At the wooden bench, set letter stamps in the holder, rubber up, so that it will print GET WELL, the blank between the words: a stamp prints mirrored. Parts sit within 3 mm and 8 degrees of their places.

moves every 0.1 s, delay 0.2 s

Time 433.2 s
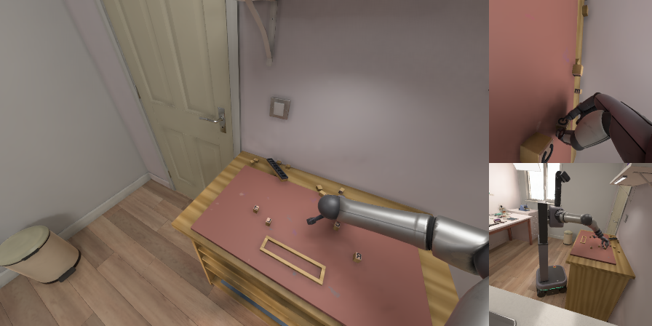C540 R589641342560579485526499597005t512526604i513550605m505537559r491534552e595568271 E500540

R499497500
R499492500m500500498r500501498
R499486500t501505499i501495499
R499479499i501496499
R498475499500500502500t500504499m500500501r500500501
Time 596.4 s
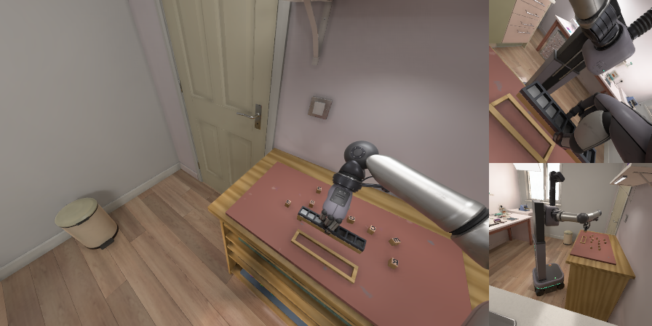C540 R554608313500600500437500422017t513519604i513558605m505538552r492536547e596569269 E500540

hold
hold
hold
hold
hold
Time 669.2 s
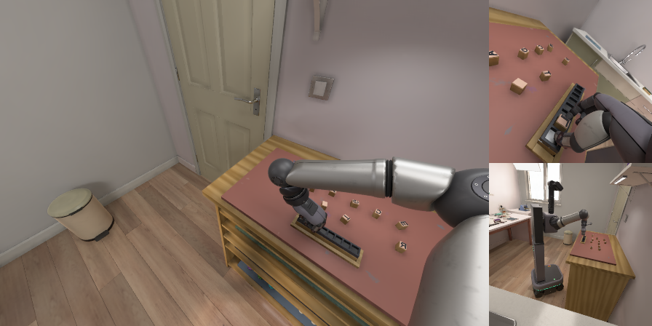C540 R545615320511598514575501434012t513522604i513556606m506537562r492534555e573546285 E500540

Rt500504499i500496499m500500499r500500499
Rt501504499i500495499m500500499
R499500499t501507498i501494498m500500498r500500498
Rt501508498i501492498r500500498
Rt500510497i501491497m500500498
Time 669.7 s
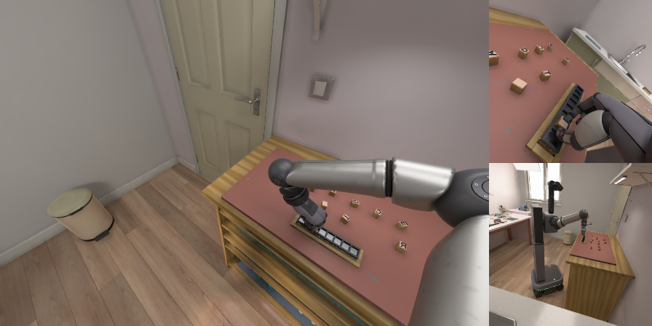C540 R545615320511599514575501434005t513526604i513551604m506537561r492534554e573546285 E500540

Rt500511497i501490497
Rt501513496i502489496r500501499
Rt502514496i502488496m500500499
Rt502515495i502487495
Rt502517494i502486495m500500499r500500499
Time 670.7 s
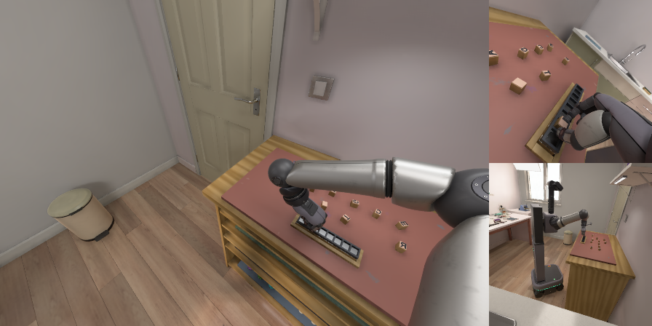C540 R545616320511599514575501434004t513527604i515550605m506537558r492535551e574546285 E500540

Rt503522491i502479491r500500499
Rt502523490i501478489m500500499
Rt503524489i502477488
Rt504526489m500500498r500501499
Rt504527488i503477488
Rt505528487i504476487m500501498r500501498
Ri504475487
Ri504476487m500501499
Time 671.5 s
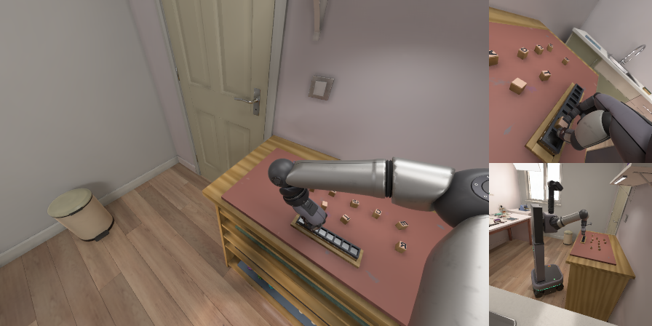C540 R545616320511598513575501434004t512527604i514549605m506537555r492536549e574546285 E500540

hold
Rt505526488i504476488m500500499r500500499
Ri504477488
Ri504476488
hold
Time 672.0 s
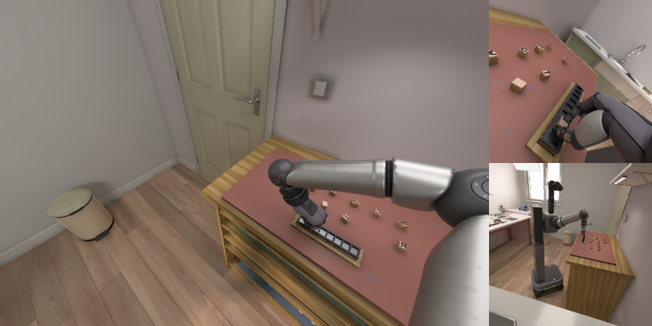C540 R545616320511599513575501434004t513527604i514549604m506538553r492536547e574546285 E500540

hold
hold
hold
Ri504478489
hold
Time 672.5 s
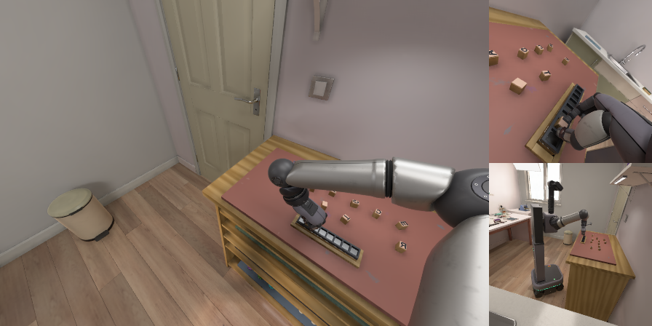C540 R545616320511599513575501434004t513527604i514549605m506538553r492536547e573546285 E500540

Rt504525489
hold
hold
hold
Rt503526488i504477488
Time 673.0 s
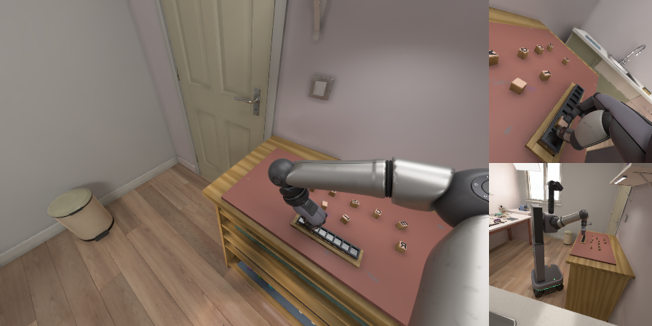C540 R545616320511599513575501434004t513527604i514549604m506538553r492536547e573546285 E500540

hold
Rt503527488
Rt504528487i504476487
Rt504529486i504475486
hold
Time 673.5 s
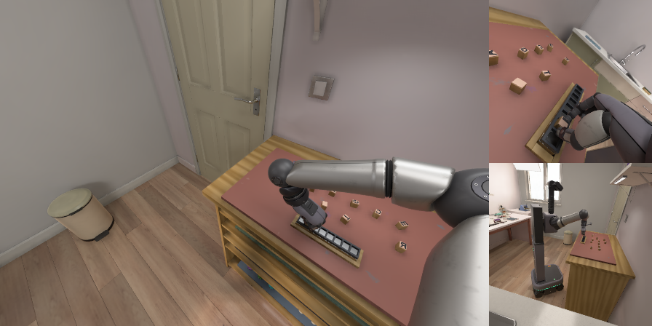C540 R545616320511599513575501434004t513527604i514549604m506538553r492536547e574546285 E500540

Ri505474486
Rt505530485
Ri505473485
Ri506473486
hold
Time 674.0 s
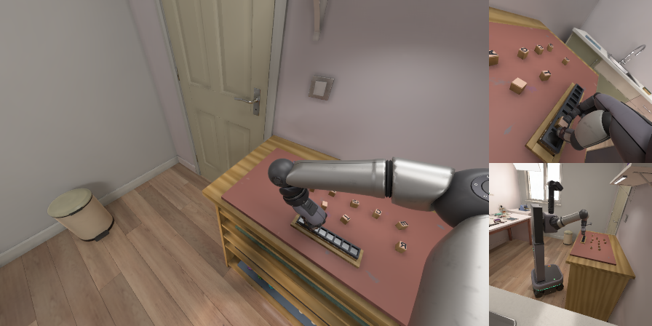C540 R545616320511599513575501434004t513527604i513549604m506538553r492536547e573546285 E500540

Rt504529486i505475487
Rt504527488i505476488
Rt504525489i505477489
Rt503524490i504479490
Rt503523490i504480490
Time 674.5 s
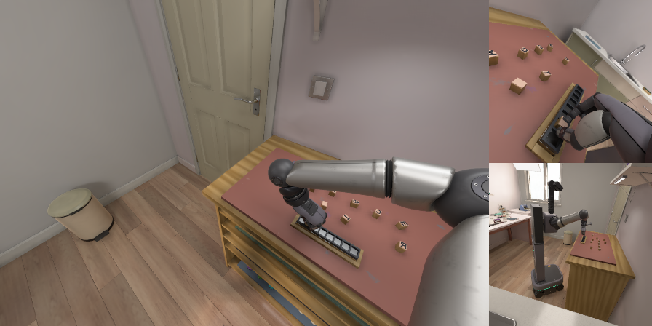C540 R545616320511599513575501434004t513527604i513549605m506538553r492536547e573546285 E500540

Rt503522491i504481491
hold
Rt503525490i504478490
Rt504528488i505476488
Rt504528487i505475487
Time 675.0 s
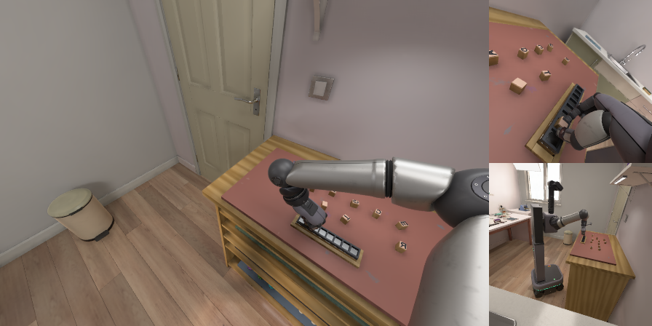C540 R545616320511599513575501434004t513527604i513549604m506538553r492536547e574546285 E500540

Rt504527487i505476487
Rt503525489i504477489
hold
hold
hold
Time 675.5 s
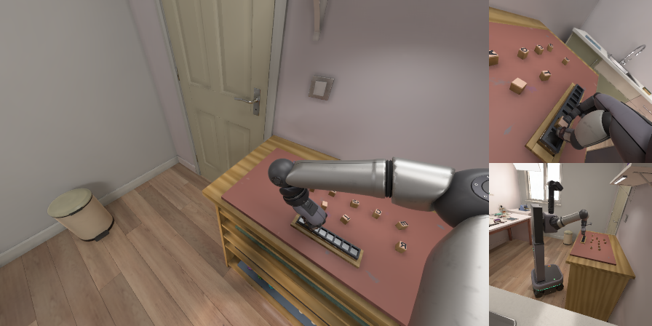C540 R545616320511599513575501434004t513527604i513549604m506538553r492536547e573546285 E500540

Rt502523490i503479490
Rt502522491i503480491
hold
Rt503522491i503481491
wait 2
Rt502524490i502478490
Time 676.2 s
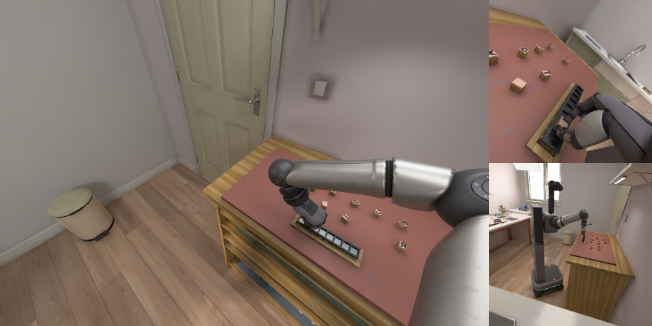C540 R545616320511599513575501434004t513527604i513549605m506538553r492536547e574546285 E500540

R499499500t503526489i502476488
Rt503527488i503475487
Rt504526488i504476488
Rt504525489i504478489
Rt504524490i504479490
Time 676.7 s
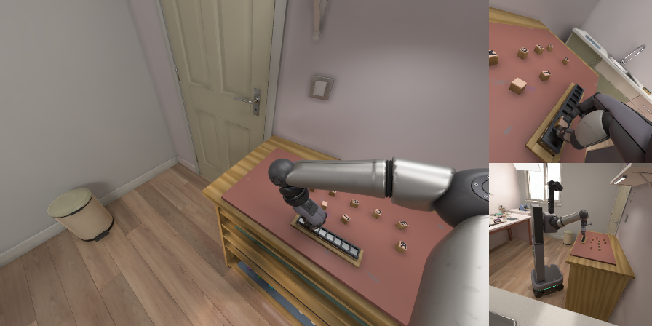C540 R545616320511599513575501434004t513527604i513549605m506538553r492536547e573546285 E500540

Rt504523490i504480490
hold
Ri503481491
Rt504524489i504479490
Rt504528487i505475488
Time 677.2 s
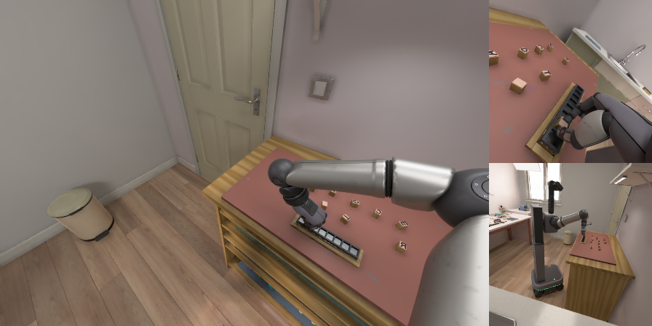C540 R545616320511599513575501434004t513527604i513549604m506538553r492536547e573546285 E500540

Rt504529486i504473486
hold
Rt504528486i505474486
Rt504527488i505476488
Rt503525489i504478489
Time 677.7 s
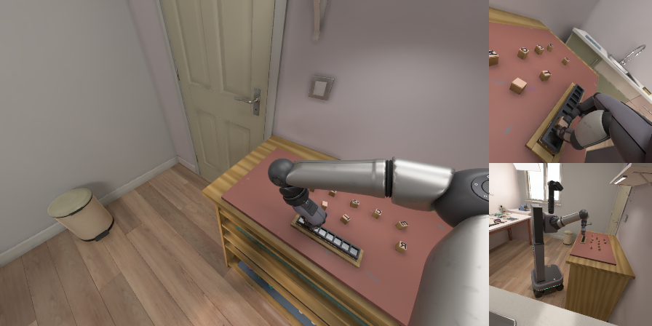C540 R545615320511599513575501434004t513527604i513549605m506538553r492536547e573546285 E500540

Rt503524490i504479490
Rt503522491i504480491
Ri504481491
hold
hold
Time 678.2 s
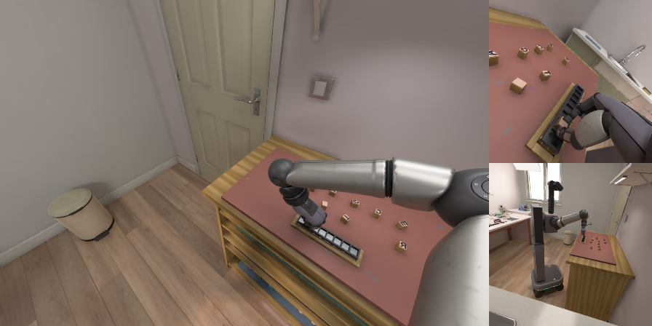C540 R545615320511599513575501434004t513527604i513549605m506538553r492536547e573546285 E500540

Rt503525490i504479490
Rt504526489i505477489
Rt504528487i505475487
hold
Rt503526488i505476488
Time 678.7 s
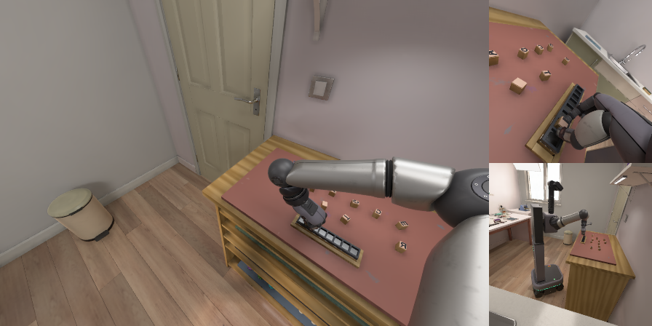C540 R545615320511599513575501434004t513527604i513550605m506538553r492536547e573546285 E500540

hold
Rt503525489i505477489
hold
Rt503524490i504478490
Rt503523490i504479490
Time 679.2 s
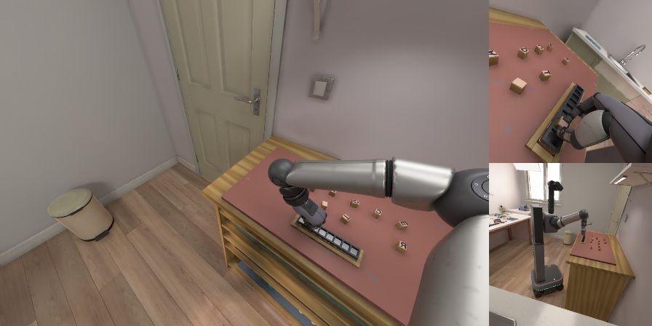C540 R545615320511599513575501434004t513527604i513549605m506538553r492536547e573546285 E500540

Rt503522491i504480491
Rt502522491
hold
hold
hold
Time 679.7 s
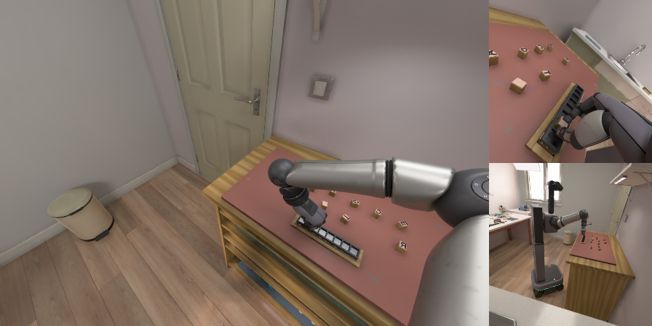C540 R545615320511599513575501434004t513527604i513549605m506538553r492536547e573546285 E500540

hold
hold
hold
hold
Rt503523490i504480490
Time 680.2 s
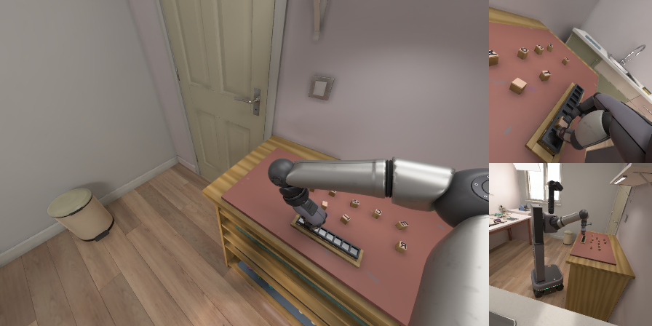C540 R545615320511599513575501434004t513527604i513549605m506538553r492536547e573546285 E500540

hold
hold
Rt503525489i504478489
Rt504528487i505475487
Rt504530485i505473485
